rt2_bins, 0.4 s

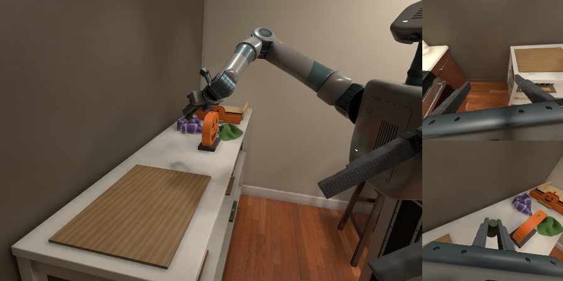R 681 -388 1087, 46 -70 -55, -83 -55 -1, 22. L 471 458 1183, 78 -9 -62, -10 -99 2, 128. Base. Camera 649 695 1356, -6 -94 -34, -100 4 6

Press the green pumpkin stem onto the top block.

0 94 63 144 127 128 102 230 128 128 128 128 128 128 0 128 128 128
